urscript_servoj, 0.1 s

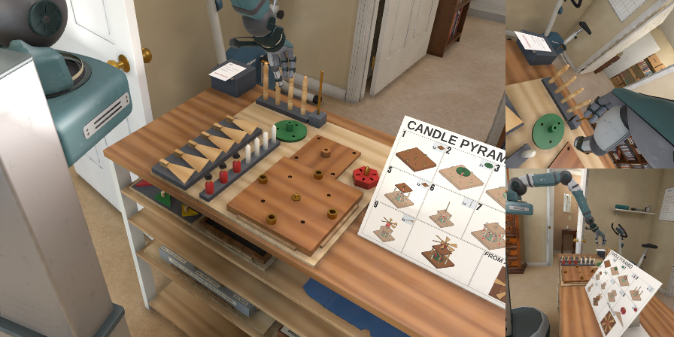R joints 16 66 84 -10 -16, 695 -175 217, 2 -17 -98, 100 -6 3, 37, tips 15 21 124, 24 73 125, 6 73 125. Torso joints 921. Base. Camera -418 -545 843, 72 30 -63, 38 -92 -1
servoj([0.2775, 1.1508, 1.4619, -0.1678, -0.2728])
rq_move(156)
set_thumb([0.015, 0.021, 0.124])
set_index([0.024, 0.073, 0.125])
set_middle([0.006, 0.073, 0.125])
set_torso([0.921])
set_base([0.000, 0.000, 0.0000])

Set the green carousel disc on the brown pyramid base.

servoj([0.2851, 1.1625, 1.4250, -0.1378, -0.2789])
set_thumb([0.015, 0.021, 0.125])
set_index([0.024, 0.072, 0.125])
set_middle([0.007, 0.073, 0.125])
set_base([0.000, 0.000, 0.0004])
